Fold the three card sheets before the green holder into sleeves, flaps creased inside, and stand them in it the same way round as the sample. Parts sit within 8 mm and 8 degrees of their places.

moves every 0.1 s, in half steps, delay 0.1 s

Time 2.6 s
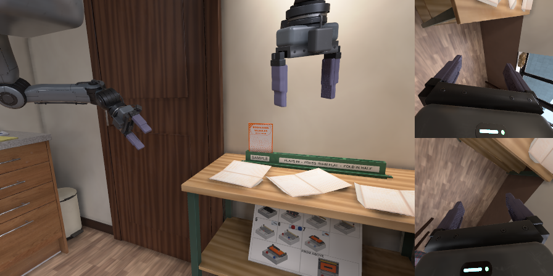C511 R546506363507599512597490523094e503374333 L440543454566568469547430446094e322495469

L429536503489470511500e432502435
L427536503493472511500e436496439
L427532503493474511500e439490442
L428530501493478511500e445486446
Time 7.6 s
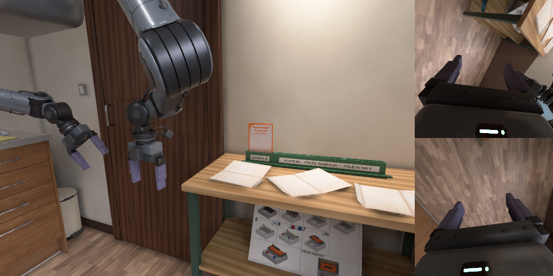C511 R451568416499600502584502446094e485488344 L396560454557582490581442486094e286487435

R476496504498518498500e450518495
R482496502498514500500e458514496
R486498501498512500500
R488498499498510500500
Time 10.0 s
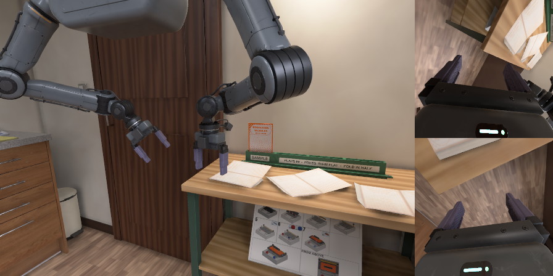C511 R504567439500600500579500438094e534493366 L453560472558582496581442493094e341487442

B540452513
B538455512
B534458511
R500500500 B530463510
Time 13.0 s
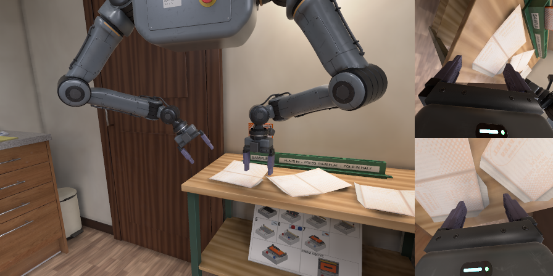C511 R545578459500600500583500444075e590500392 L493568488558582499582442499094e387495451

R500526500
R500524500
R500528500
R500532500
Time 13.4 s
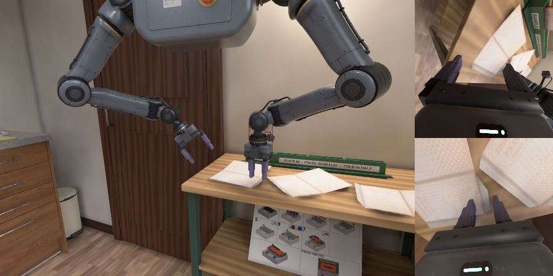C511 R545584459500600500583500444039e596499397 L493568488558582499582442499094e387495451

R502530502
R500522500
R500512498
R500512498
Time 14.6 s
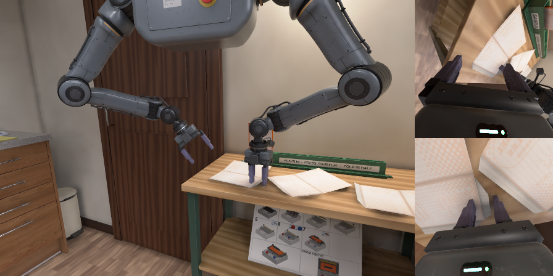C511 R545589459500600500583500444033e599498400 L493568488558582499582442499094e387495451

hold
hold
hold
R505514494
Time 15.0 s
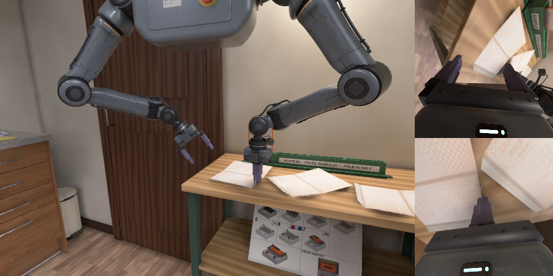C511 R545587459499600501583501444000e598498399 L493568488558582499582442499094e387495451

R502506496
R498498500
R492496501502500502500
R483496506505500509500
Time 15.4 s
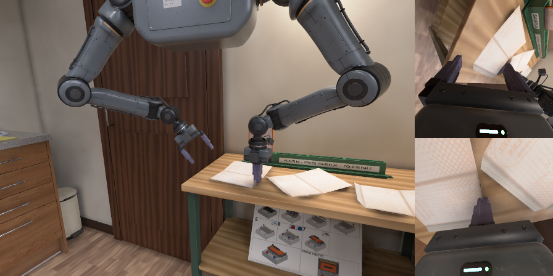C511 R544587459500600500583501444000e597499399 L493568488558582499582442499094e387495451

R477498506511500515500
R473500505514502521500
R470500499518504526500
R466500495520508526500
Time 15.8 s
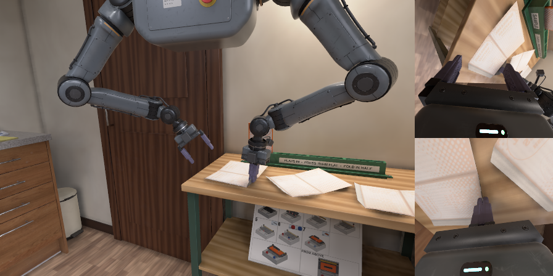C511 R539587461487599509581516443000e602496399 L493568488558582499582442499094e387495451

R465500489518516522500
R465500487514524517500
R463500484513530515500
R465500487513532511500
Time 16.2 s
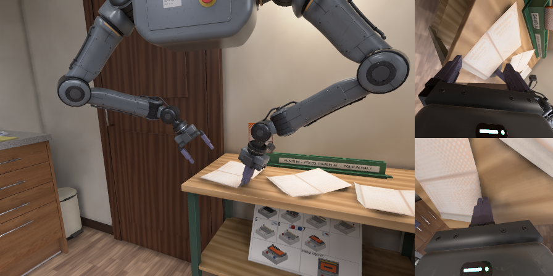C511 R532587458474594523569535436000e605491393 L493568488558582499582442499094e387495451

R465500491511532509500
R462500494509534507500
R462500498508534503500
R462502502506534503500
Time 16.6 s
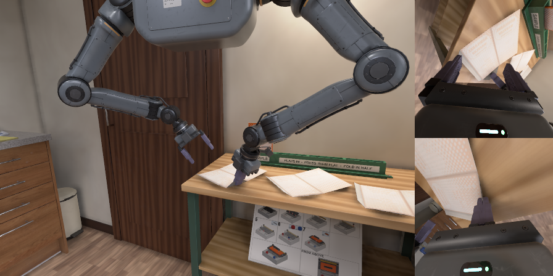C511 R524587456476590537548544424000e598492385 L493568488558582499582442499094e387495451

R461502504502536500500
R463500508500536500500
R461500510500536500500
R466500515500536498500
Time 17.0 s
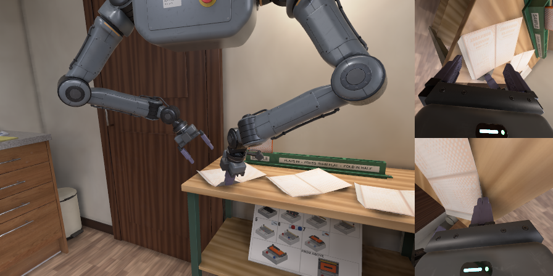C511 R515587457486589543526545415000e583497381 L493568488558582499582442499094e387495451

R470498517500532500500
R476498520500528500500
R484500519500522498500
R489500513500514500520
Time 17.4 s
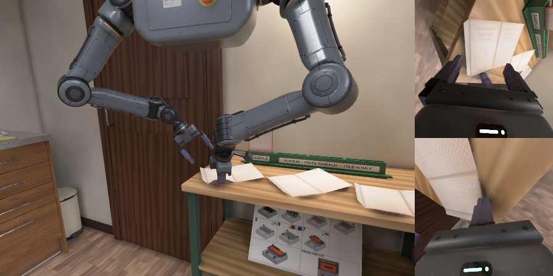C511 R509587461497589545506545411000e567501381 L493568488558582499582442499094e387495451

R495500506500506500500
hold
hold
hold
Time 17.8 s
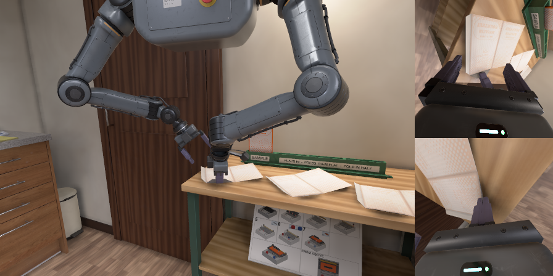C511 R508587462499589545502545411001e563502381 L493568488558582499582442499094e387495451

hold
R500498500
R499484492
R501466488500500500540 L500498502500500500460
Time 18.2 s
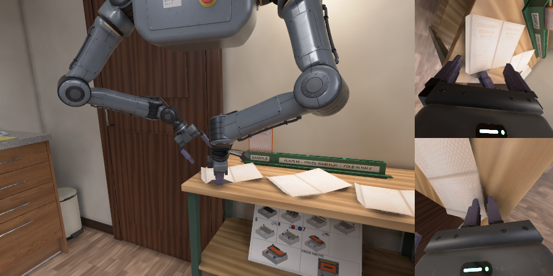C511 R508586462499589545502545411020e563502381 L493568488558582499582442499094e387495451

R508450505504496500540 L495492510500496500460
R515442532506492501532 L490488525500492500460
R520452558508490501500 L482498544500486500500
R525470575510488501500 L476514558500480500460
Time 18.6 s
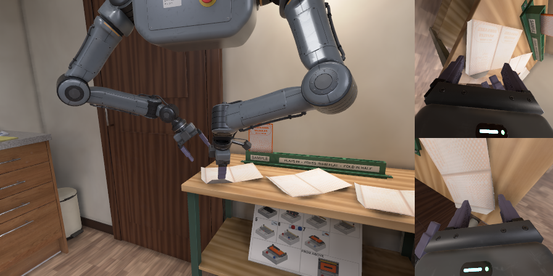C511 R510575465497588548505548412066e566501380 L491566491558582502582442502077e386495452

R527490577510488501500e525512531 L477540550500478500460
R523504569508490501500e521512530 L485558535500478500463
R517510548506494501500 L490554519500482502500
R513510533504496500500 L495536512500488500500
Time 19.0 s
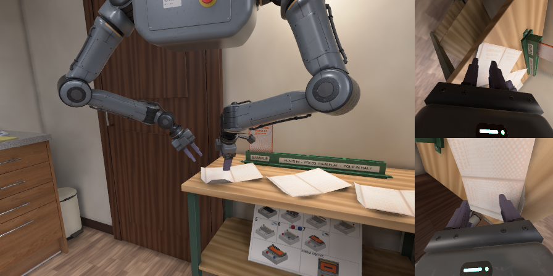C511 R516574481492584553512554416066e572503386 L487576501556582511580443516020e387495451

R506506517 L497518506
hold
hold
hold
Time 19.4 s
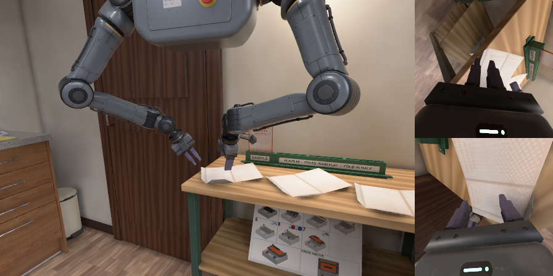C511 R517575484492584554513554417066e573504388 L486579502556582513580442519019e389497450

R498518500500498500500 L502510498
R496536500500496500500 L506522499500498502500
R498538500 L510530497
R500532500 L510532497
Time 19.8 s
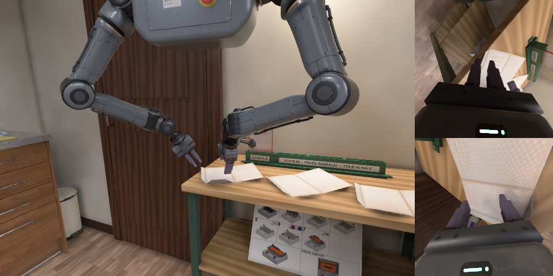C511 R516580484491584554514554417066e573505389 L487582502555582513580443519019e390498450

R500526500 L516524500
R500520500 L524512500
L526502501
R500512500 L524496502
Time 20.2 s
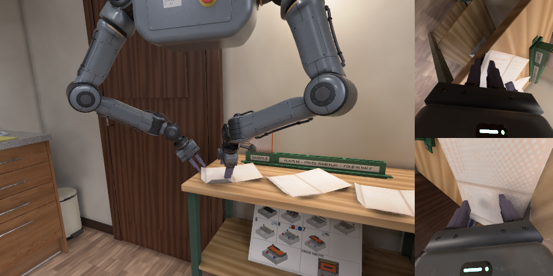C511 R516584484491584554514554417065e573505390 L492586502555582513580443519019e395500450

L524492502
L524492500
L524494500
L524500500
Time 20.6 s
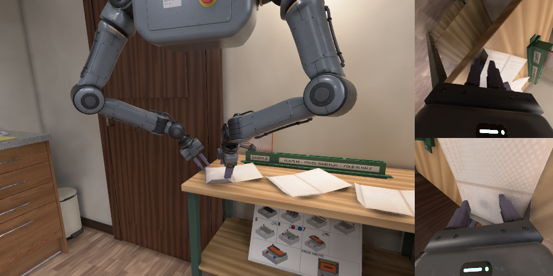C511 R516584484491584553514554417065e572505390 L496585502555582513580443519019e398502451

L514514499e519508492
L504522498e515506491
L500522500e508504499
L500522500500498500500
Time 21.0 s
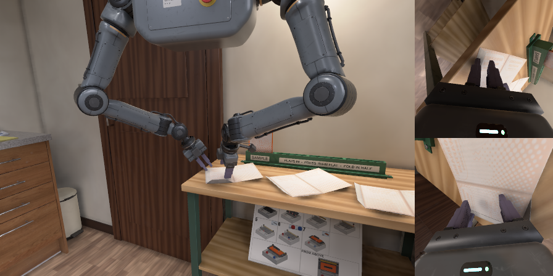C511 R516584484491584553514554417065e572505390 L499587502556582513580443519018e401504450

L500506500
L501492492
L502492458
R500508500 L501498428
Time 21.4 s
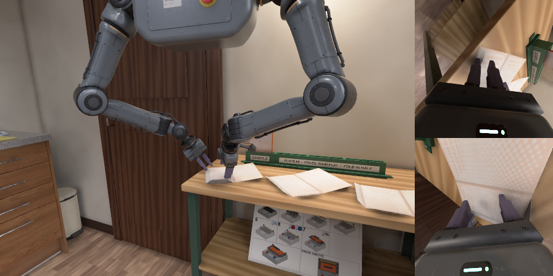C511 R516584484491584553514554417065e572505390 L499585501555582514580443519019e400504450

R500490500 L497512443
R497470494502498500500 L498520480
R477464470504492500500 L500522498
R456470435506488501500 L500524498
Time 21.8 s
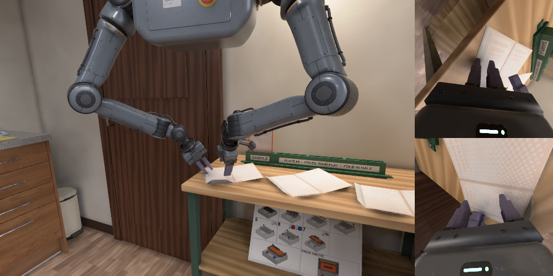C511 R515579483490584553515554418066e573505390 L499587492556582514579442519017e399502444

R448482413506488501500 L500524498
R454492413504488500500
R468520435
R484544460
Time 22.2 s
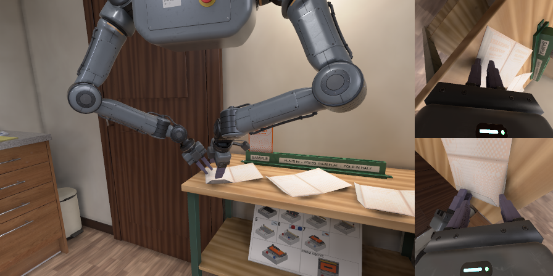C511 R504577466484582555523557421066e573500381 L499587492556582514579442519017e399502444

R493536491
R499516514
R502502524
R504494524500500500500
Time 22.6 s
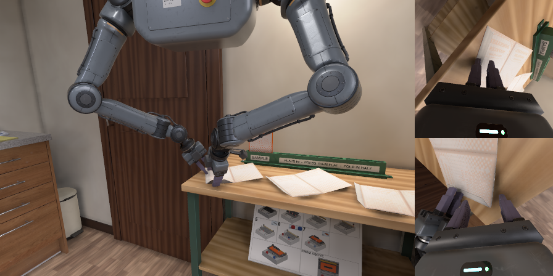C511 R503583465485582555523557421066e571501382 L499587492556582514579442519017e399502444

R503492526
R502492522
R502496522
R502502520
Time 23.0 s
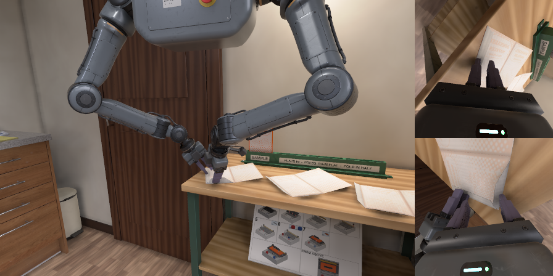C511 R503582470484582555522557421066e570503384 L499587492556582514579442519017e399502444

R503514512
R502522504
R502522500
R502524502
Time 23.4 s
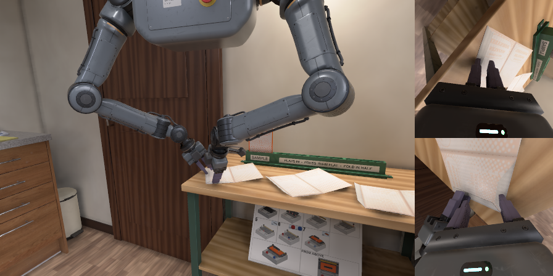C511 R503583472485582555522557421065e569504386 L499587492556582514579442519017e399502444

R502524502
hold
hold
R502520502
R502506502
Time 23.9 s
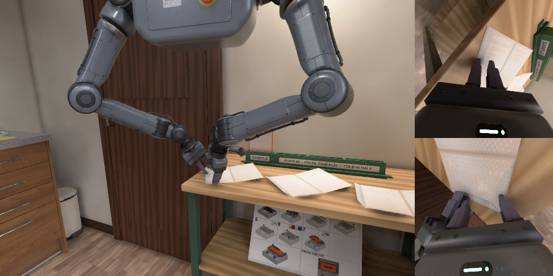C511 R503583472485583554523556420064e569504386 L499587492556582514579442519017e399502444

R508492501
R536490502
R560496502
R546510499
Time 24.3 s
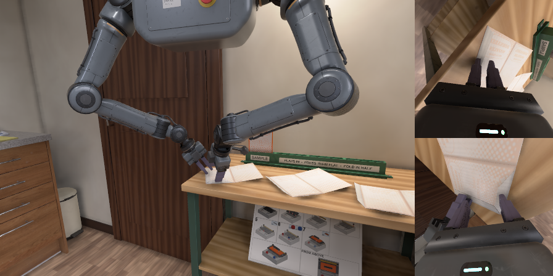C511 R507582473485582555523557421066e572503386 L499587492556582514579442519017e399502444

R516522498
R504522498
R504524498
R504524500
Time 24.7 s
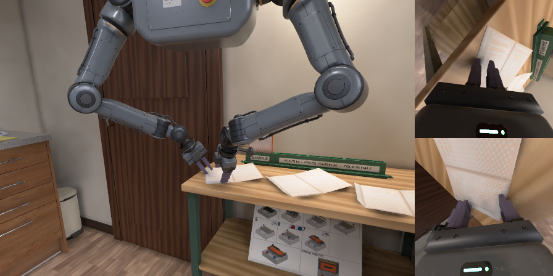C511 R511583473484582555522557421064e577502386 L499587492556582514579442519017e399502444

hold
hold
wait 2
R504518498
R506490499 L500518498
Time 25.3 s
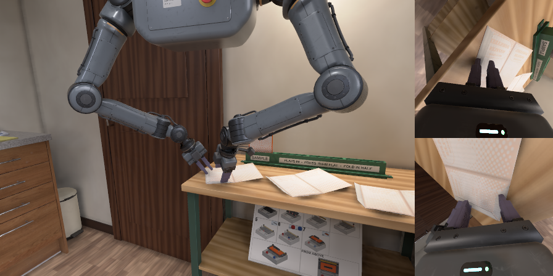C511 R511583473484583554523556420064e576502386 L499587492556582514579442519017e399502444

R515462495506502501500 L500514498
R544460486514508501500
R571478477520514504500 L500514498
R587490472524518504500
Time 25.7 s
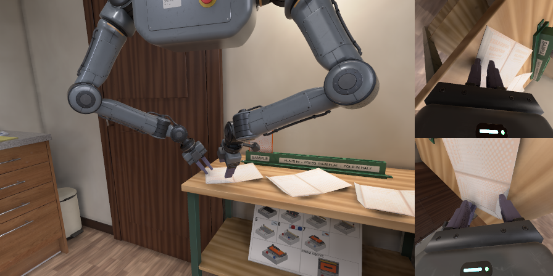C511 R517577471486579560519561423066e580499382 L499587492556582514579442519017e398502444

R589494473524518502500
R589496473524518502500
R587496474524518502500
R571496477518514502500
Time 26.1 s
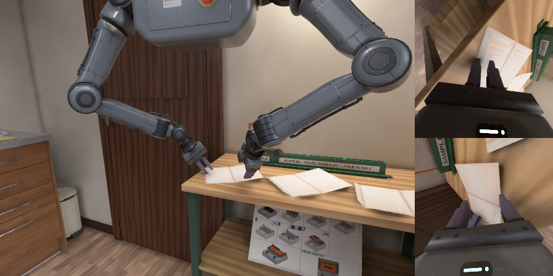C511 R537576466493566574507575434066e591490376 L499586492556582514580443519018e398502444

R550498483512510501500
R525500490508506501500
hold
R500500500500500500500
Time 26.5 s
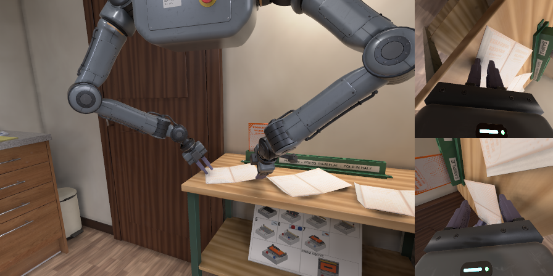C511 R546575463497560580502580440066e595486373 L499586492556582514580443519017e398502444

hold
R502502498
R506508501
R512514503
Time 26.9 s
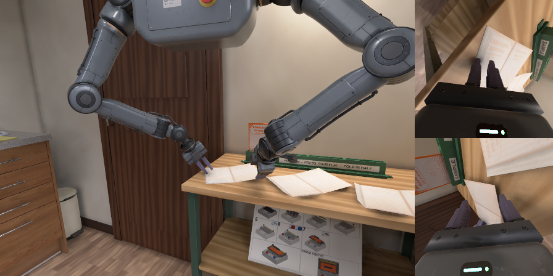C511 R546575463497560580502580440066e595486373 L499587492556582514580443519017e399502444

R516516504
R518520506
R511520513
R502518522
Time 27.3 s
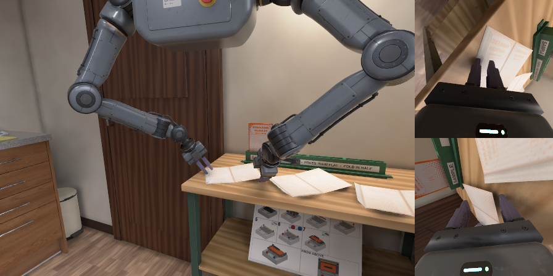C511 R549579464497560580502580440066e595487375 L499587492556582514580443519018e399502444

R500510522
R500504520
R498502520
R494498522
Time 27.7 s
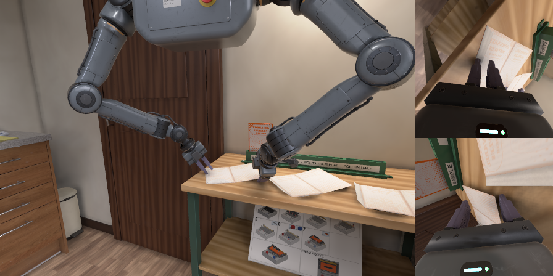C511 R549581469497560580502580440065e594489377 L499587492556582514580443519018e399502444

R490486525
R486470515
R481458510
R473452511
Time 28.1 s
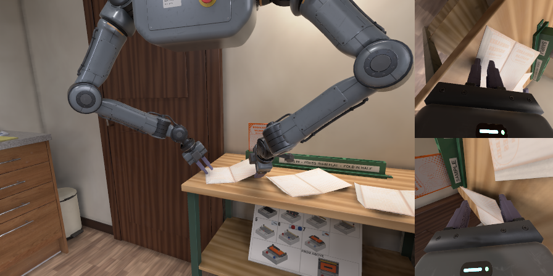C511 R546576473497560580502580440066e594490378 L499587492556582514579442519017e399502444

R465452511
R457456510
R447464507
R439474506
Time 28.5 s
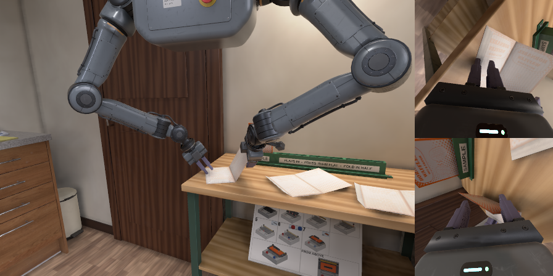C511 R537566475497560580502580440066e591490376 L499587492556582514579442520017e399502444

R437488504
R440504502
R448518501
R456528498
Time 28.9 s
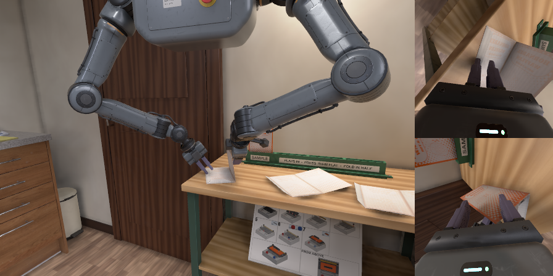C511 R524565476497560580502580440066e580495376 L499587492556582514579442520017e399502444

R468530497
R478528496 L498512498
R488522497 L498502496
R494516497 L492490495500502502500
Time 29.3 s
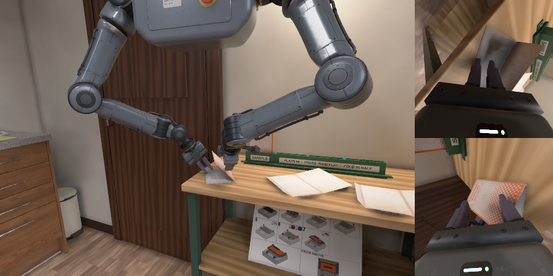C511 R517571476497560580502580440066e573498377 L499586492556582514579442520018e399502444

R496514500 L474484499500508500500
R496518502 L455478510500514500500e462480518
R494524503 L452472517500518500500
R496532500 L466466521500520500500
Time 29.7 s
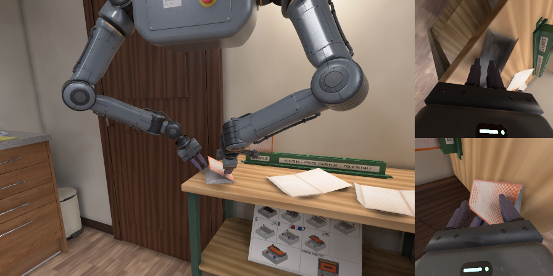C511 R516574476497560580502580440066e571499378 L492582492556582510581443514019e393499446

R502532498 L490464525500520500500
R504526500 L511468527498518500500
R504518500 L540482522
R502512500 L567496515
